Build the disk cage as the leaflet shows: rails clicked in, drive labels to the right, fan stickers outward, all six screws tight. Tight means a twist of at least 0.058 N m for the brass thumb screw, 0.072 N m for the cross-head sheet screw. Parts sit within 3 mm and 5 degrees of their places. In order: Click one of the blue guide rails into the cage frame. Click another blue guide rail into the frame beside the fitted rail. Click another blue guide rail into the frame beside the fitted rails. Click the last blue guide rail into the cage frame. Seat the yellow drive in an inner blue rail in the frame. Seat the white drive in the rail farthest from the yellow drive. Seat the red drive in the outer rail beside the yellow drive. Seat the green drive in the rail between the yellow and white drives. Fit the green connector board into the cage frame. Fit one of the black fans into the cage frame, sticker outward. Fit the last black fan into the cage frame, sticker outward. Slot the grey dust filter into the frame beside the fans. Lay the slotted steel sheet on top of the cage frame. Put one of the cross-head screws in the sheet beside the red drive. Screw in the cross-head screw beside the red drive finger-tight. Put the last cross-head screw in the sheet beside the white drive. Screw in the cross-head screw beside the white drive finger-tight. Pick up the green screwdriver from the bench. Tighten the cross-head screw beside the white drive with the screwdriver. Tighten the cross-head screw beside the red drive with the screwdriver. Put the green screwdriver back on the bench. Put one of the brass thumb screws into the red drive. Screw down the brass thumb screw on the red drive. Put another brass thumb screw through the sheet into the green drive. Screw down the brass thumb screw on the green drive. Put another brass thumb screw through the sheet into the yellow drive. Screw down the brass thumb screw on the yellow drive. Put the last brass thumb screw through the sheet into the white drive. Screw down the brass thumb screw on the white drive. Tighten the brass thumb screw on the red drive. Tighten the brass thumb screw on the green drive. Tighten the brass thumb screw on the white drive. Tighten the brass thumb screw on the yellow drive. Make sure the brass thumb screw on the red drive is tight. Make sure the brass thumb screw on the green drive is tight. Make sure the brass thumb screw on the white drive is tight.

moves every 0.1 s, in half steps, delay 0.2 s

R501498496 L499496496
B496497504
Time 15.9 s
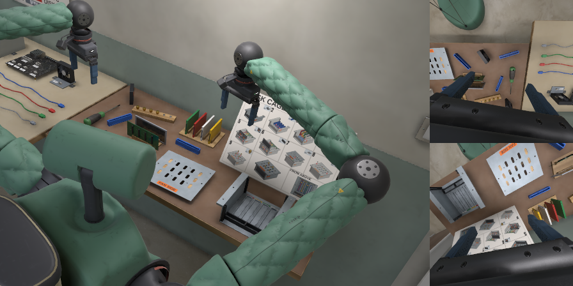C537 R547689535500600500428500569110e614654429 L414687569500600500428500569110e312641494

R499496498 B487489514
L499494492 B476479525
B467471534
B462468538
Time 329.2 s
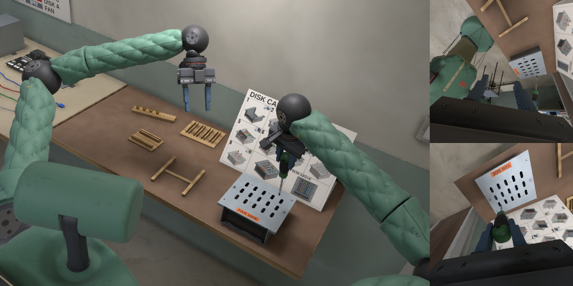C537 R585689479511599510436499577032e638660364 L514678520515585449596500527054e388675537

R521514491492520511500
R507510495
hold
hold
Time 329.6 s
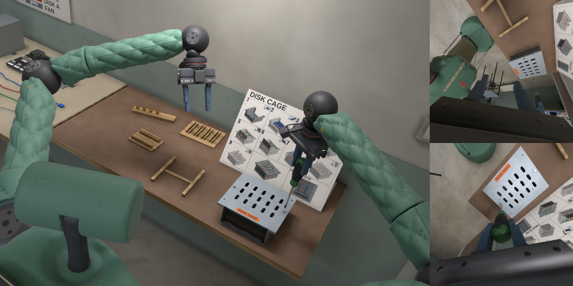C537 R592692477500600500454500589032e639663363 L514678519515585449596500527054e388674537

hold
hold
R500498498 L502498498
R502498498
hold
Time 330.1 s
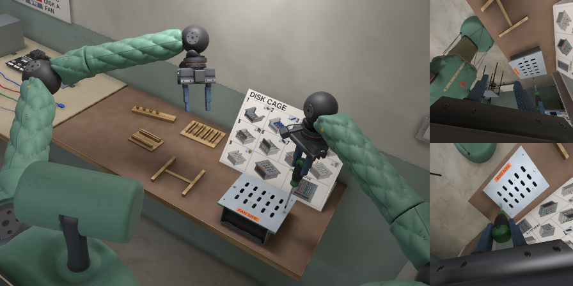C537 R592692477500600500454500589032e639663363 L514678519515585449596500527054e388674537

hold
hold
R495496493
R492494489
hold
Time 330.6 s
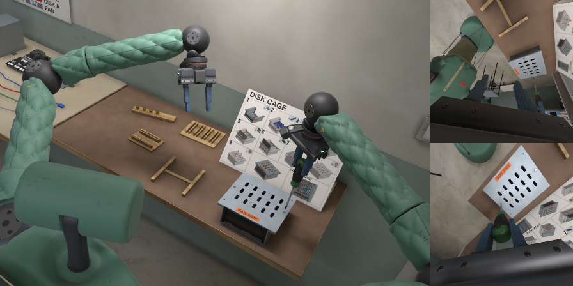C537 R592692477500600500454500589032e639663362 L514678519515585449596500527054e388674537

R495496497
R498498498
L500498498
hold
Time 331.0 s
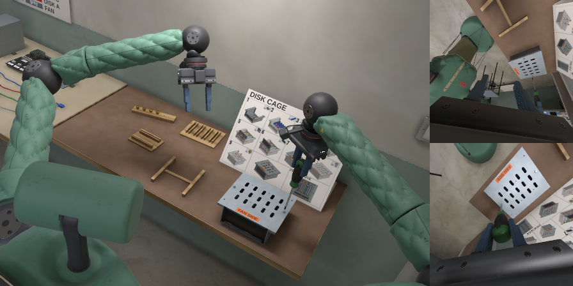C537 R591692476500600500454500589032e639663362 L514678519515585449596500527054e388674537

hold
R497500496
R497506496
R498508498
R498506498
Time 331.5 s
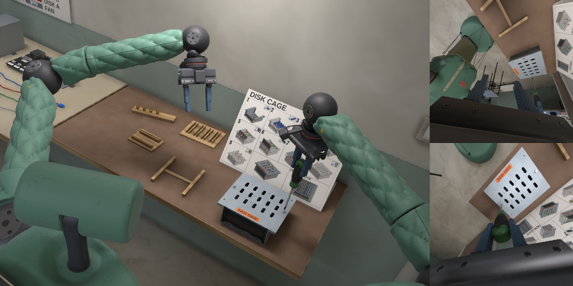C537 R591692476500600500454500589032e639663362 L514678519515585449596500527054e388674537

R498504498
R500504498
hold
hold
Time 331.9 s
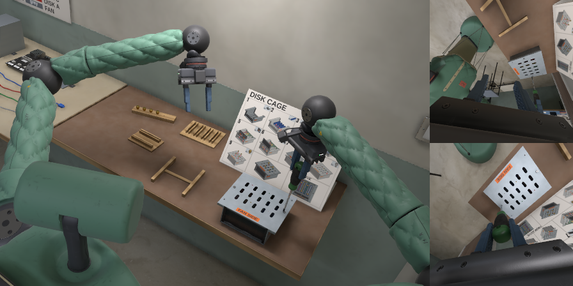C537 R591694476500600500454500589032e640664362 L514678519515585449596500527054e388674537

R500504498500516500500
R500508498500532500500
R498508498500536500500e497496509
R498508500500536500500
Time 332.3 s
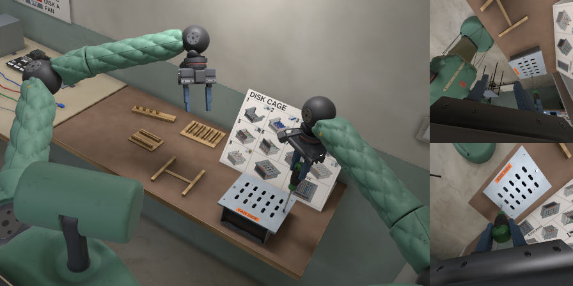C537 R591694476500600500461500592032e640664362 L514678519515585449596500527054e388674537

R500508500500532500500
R500508500500528500500
R500508500500526500500
R498508500502526500500
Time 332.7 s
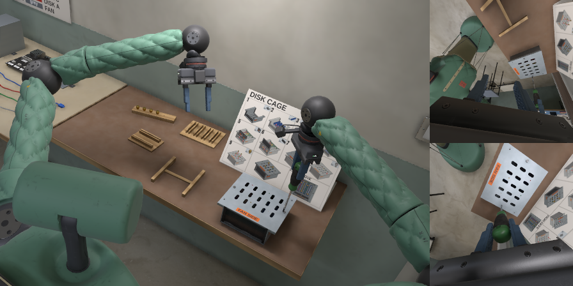C537 R591694476500600500485500599032e639662362 L514678519515585449596500527054e388674537

R498508498502524500500
R500508500502524500500
R500508500502526500500e499498504
R500508500502526500500
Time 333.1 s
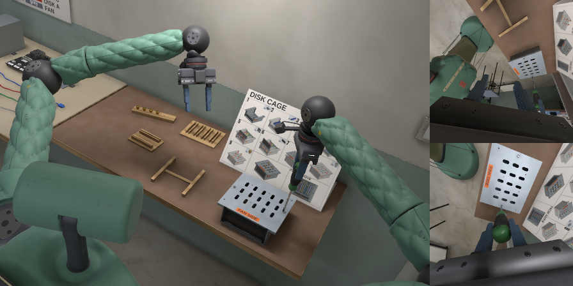C537 R591694476500600500503500600032e639661361 L514678519515585449596500527054e388674537

R500508500502526500500
R500502498502526500500
R498502498502524498500
R498502500502526498500
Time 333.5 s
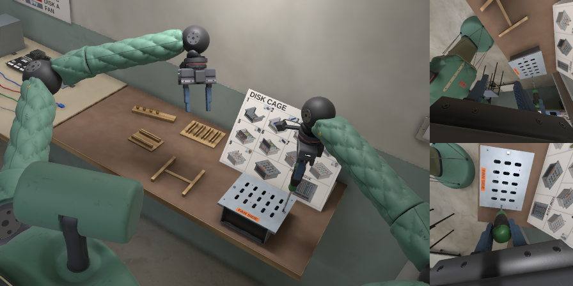C537 R591695476500600500523500597032e638660361 L514678519515585449596500527054e388674537

R500502500500536500500
R500502500502546500500e495492507
R500502500502548500500
R500502500502550498500
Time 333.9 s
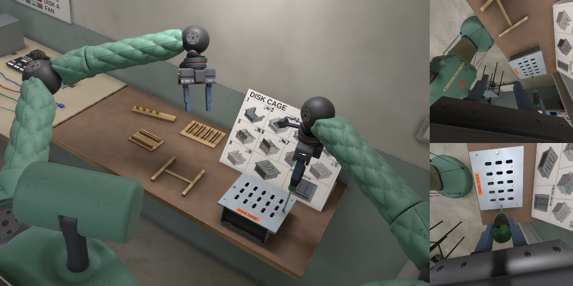C537 R591695476500600499546501589032e638658360 L514678519515585449596500527054e388674537

R500502500502550498500
R502502500502552498500e495490507
R502502500502550498500
R502502500502548498500
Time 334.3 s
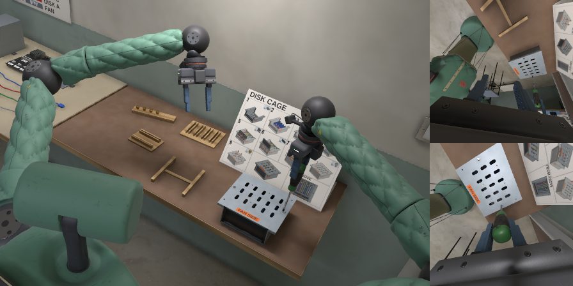C537 R591695477499600499575501566032e637656360 L514678519515585449596500527054e388675537

R500502500502532498500
hold
hold
hold
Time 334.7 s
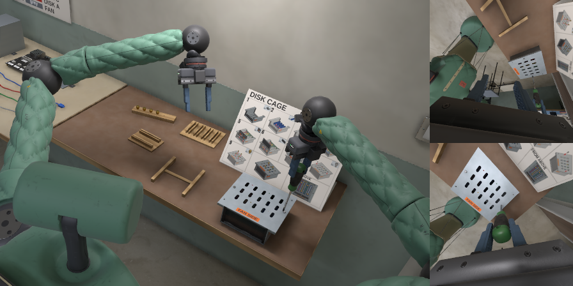C537 R591695477499600499590501543032e636654360 L514678519515585449596500527054e388674537

R500500498502488498500
R500498498502476498500
R502490498502482498500e498498510
R502482498
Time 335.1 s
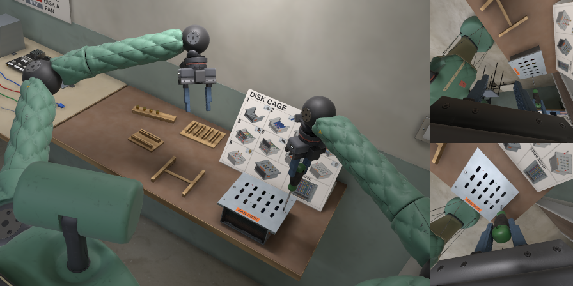C537 R591695477499600499587501549032e637655360 L514678519515585449596500527054e388674537

R501474496
R499474494
R499480494
R499488496
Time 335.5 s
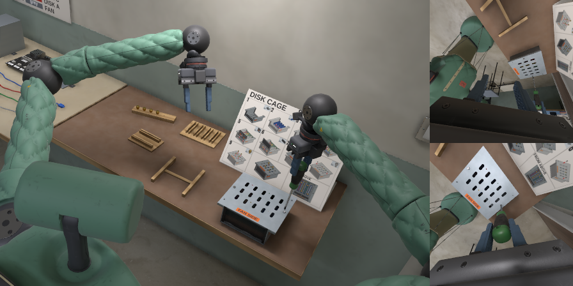C537 R592692477500600500585500553032e636653359 L514678519515585449596500527054e388674537

hold
hold
hold
R498498498500476500500
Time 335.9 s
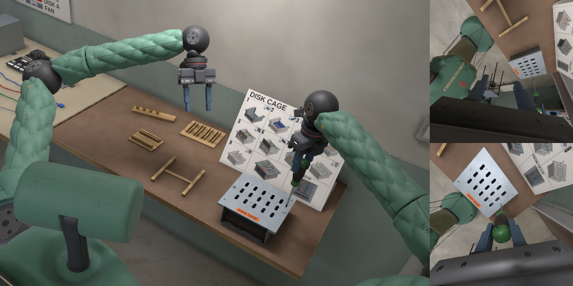C537 R592690476500600500585500553032e636652359 L515678519515585449596500527054e388674537

R498498498500452498500
R498500498500444498500e503514520
R498498498500444500500
R498498498500442500500
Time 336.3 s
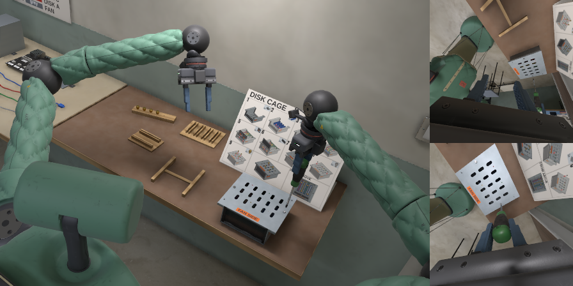C537 R592690476501600500566499575032e636654360 L515678519515585449596500527054e388674537

R498502498498440498500
R498506500498448498500e501514520
R496510501500460498500
R498506498500478500500
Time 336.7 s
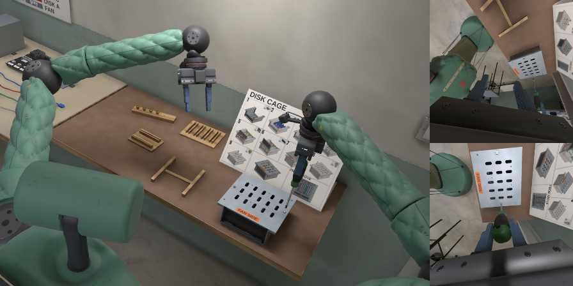C537 R591691477502600499529500596032e637657361 L515678519515585449596500527054e388674537

hold
hold
R498496498502500500500
hold
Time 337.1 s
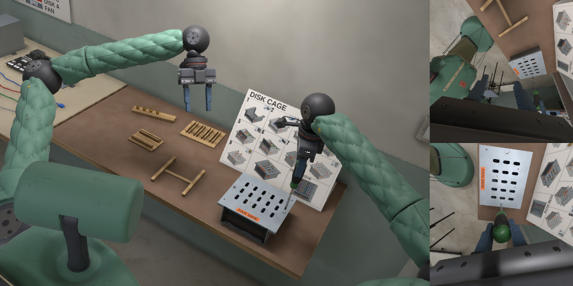C537 R591693477502600499519500598032e638658362 L514678519515585449596500527054e388674537

hold
R499502496
R501508496
R501510496
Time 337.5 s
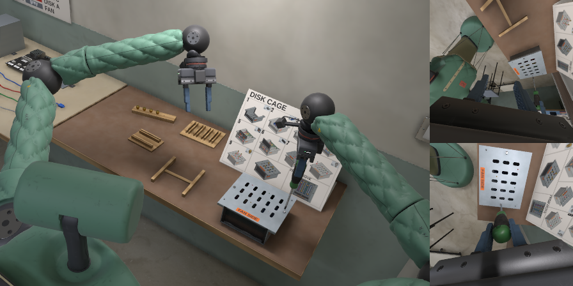C537 R591693477502600500519500598032e638659361 L514678519515585449596500527054e388674537

R500506498
R500504498
R498506498
hold
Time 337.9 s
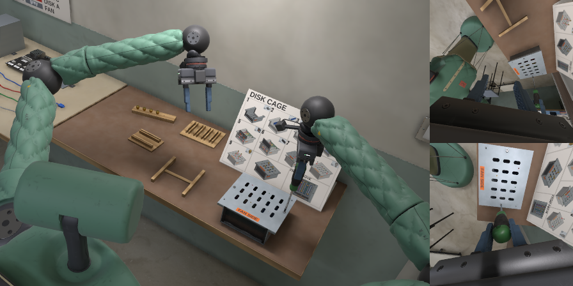C537 R591695476502600500519500598032e638660361 L514678519515585449596500527054e388674537

hold
hold
R500506500500516500500
R500508498500530500500
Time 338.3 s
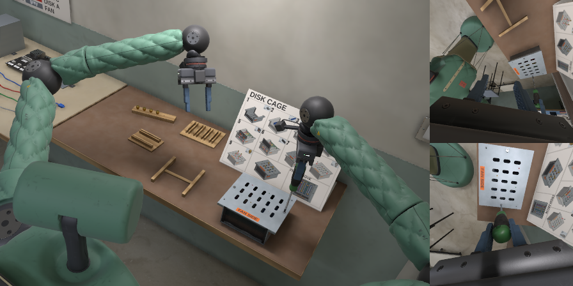C537 R591695476502600500519500598032e638660361 L514678519515585449596500527054e388674537

R500508498502534500500
R500508498502536500500e497496507
R500508500500532500500e497494507
R500510500500528500500
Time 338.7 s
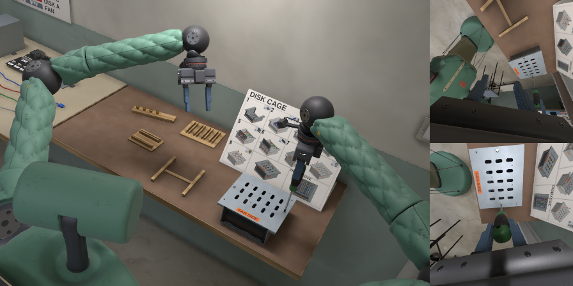C537 R591695476502600499542500591032e638658361 L514678519515585449596500527054e388674537

R500510498500526500500
R500508498500526500500
R500508498500524500500
R500508498500524500500
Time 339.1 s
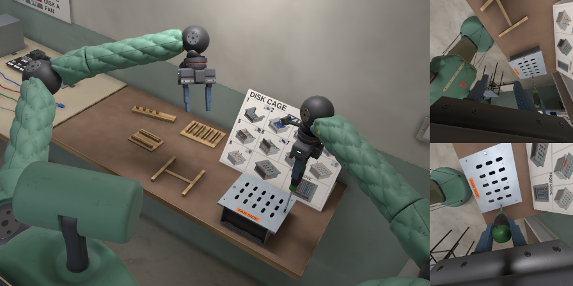C537 R591695477502600499560500580032e637657361 L514678519515585449596500527054e388674537

R500508498500524498500
R500506498500524498500 L499496496
R500506498500526500500
R500506498502526500500e497498509
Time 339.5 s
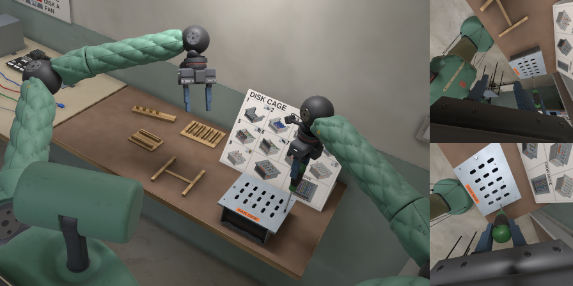C537 R591695477502600498574500568032e637656361 L514678519515585449596500527054e388674537

R500506498502524500500
R500506498500526500500
R500506498500538500500
R500506498500548500500
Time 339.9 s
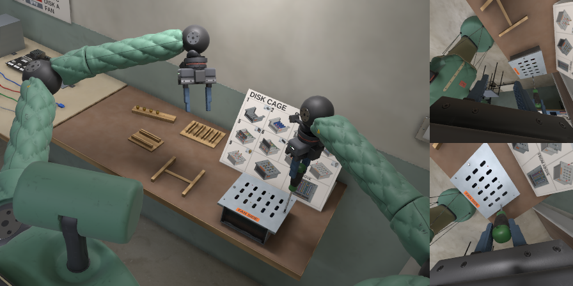C537 R591695477501600498585500553032e636654361 L514678519515585449596500527054e388674537

R500506498500552500500e495492507
R500506498500550500500
R500506498500532500500
hold
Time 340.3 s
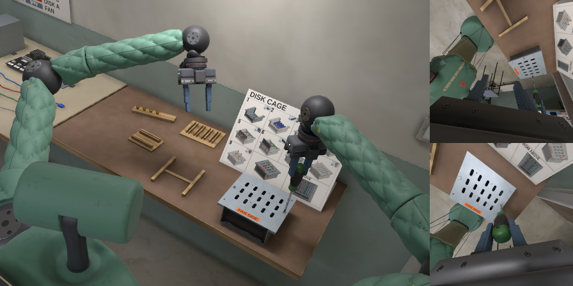C537 R591695477501600498598500521032e635652360 L514678519515585449596500527054e388675537

hold
R500504498502490500500
R499500496502480500500
R500492498502484500500
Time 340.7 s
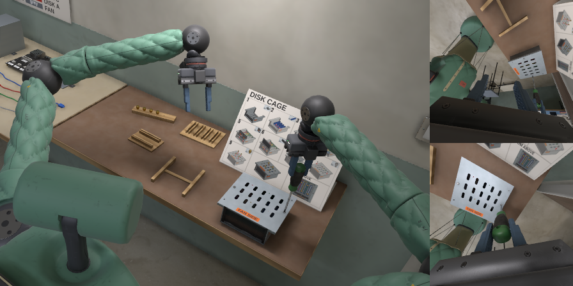C537 R591695477500600497598500520032e635652360 L514678519515585449596500527054e388675537

R500484498
R499474494
R499472490
R499480492e495492509
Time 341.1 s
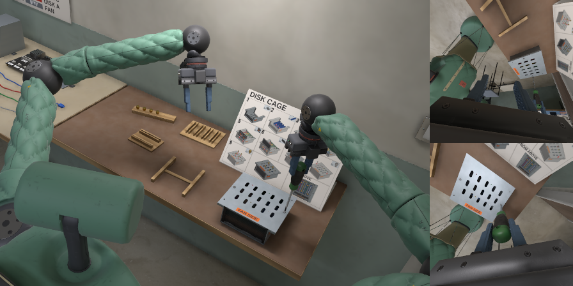C537 R591693477501600498596500527032e635652360 L515678519515585449596500527054e388674537

R499488496
hold
hold
hold
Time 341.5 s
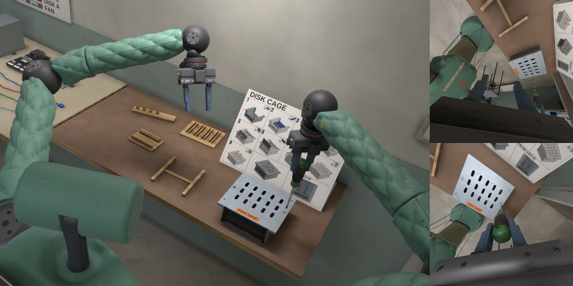C537 R591690476501600498596500527032e635650359 L514678519515585449596500527054e388674537

hold
R472498514500492500500
R442498533500486500500
R418498547500482498500e474484585
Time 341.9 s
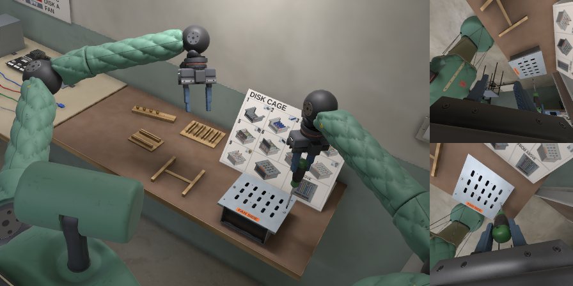C537 R589690477500600498596500529032e634650361 L515678519515585449596500527054e388674537

R403496555500478500500e468482594
R399496558500476500500e462486599
R399498558500476500500e459490601
R408498550500480500500e459494593
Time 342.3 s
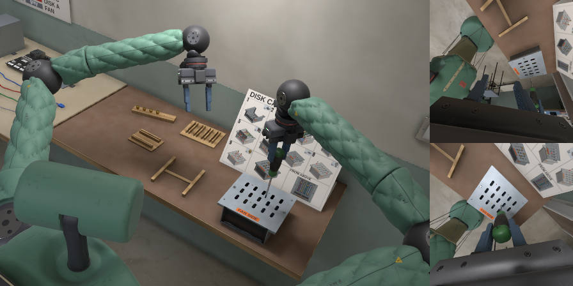C537 R569690489502600498590500544032e627645379 L514678519515585449596500527054e388674537

R421500542500482502500e464498580
R448506528500488502500
R475510512502494500500
R492506501
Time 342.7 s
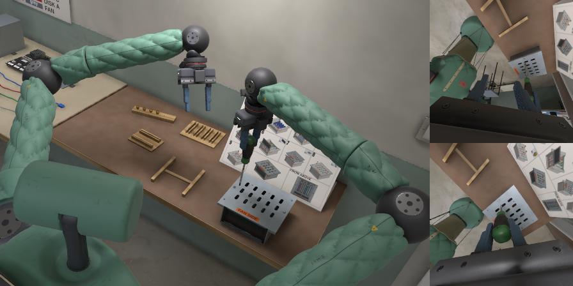C537 R552691499502600497583500556032e620643394 L514678519515585449596500527054e388674537

hold
hold
hold
hold
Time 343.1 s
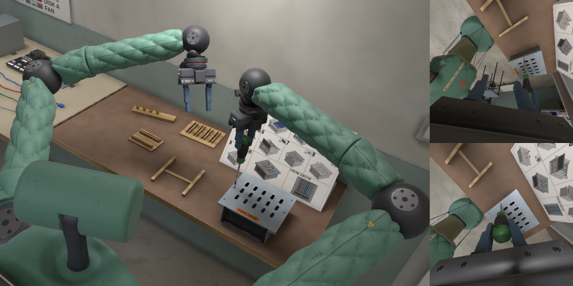C537 R551692500502600498583500556032e619643395 L514678519515585449596500527054e388674537

hold
hold
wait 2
R501496496
R503496495
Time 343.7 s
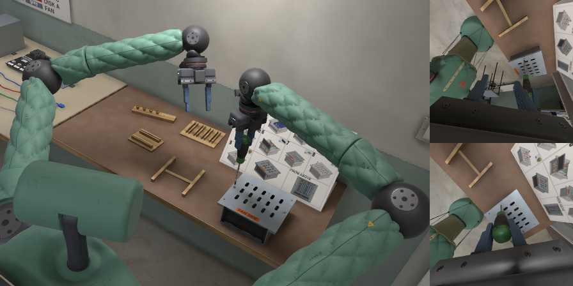C537 R551692500502600498583500556032e619643395 L514678519515585449596500527054e388674537

hold
hold
hold
R500504498
R500508498
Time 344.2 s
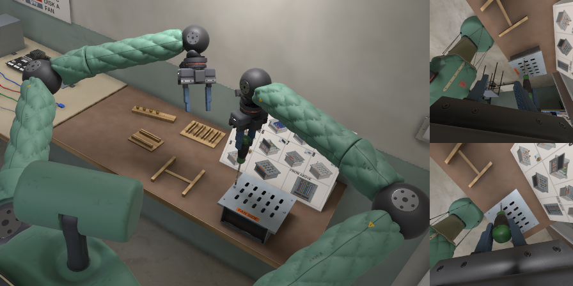C537 R552692500502600498583500556032e620643395 L514678519515585449596500527054e388674537

R500508498
R500506498
R499506496
R499504496
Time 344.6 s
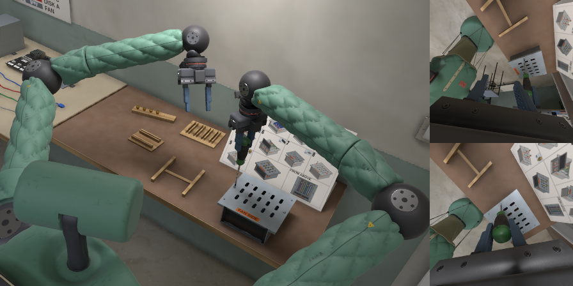C537 R551695500502600498583500556032e620644395 L514678519515585449596500527054e388674537

hold
R502504498
hold
hold
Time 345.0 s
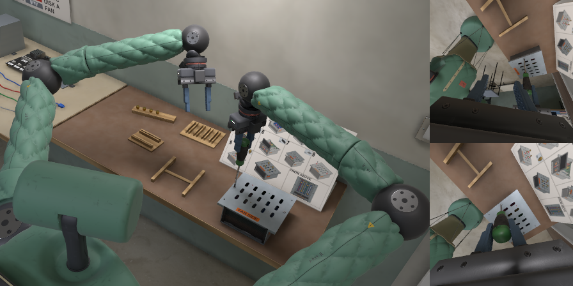C537 R551695500502600498583499556032e620645395 L514678519515585449596500527054e388674537

R502506498500514500500
R502508498500530500500
R502510498500536500500
R502510498500536500500
